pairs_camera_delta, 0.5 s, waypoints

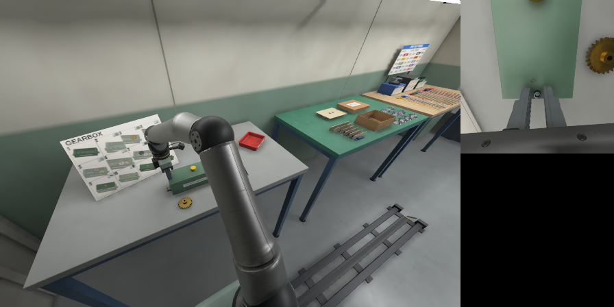R -292 104 767, 0 78 62, 51 53 -67, 16. Base. Camera 650, 0 -78 -62

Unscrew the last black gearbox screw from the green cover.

position x=+0 y=+0 z=-1 rotation rx=+0.0 ry=+53.2 rz=+42.2
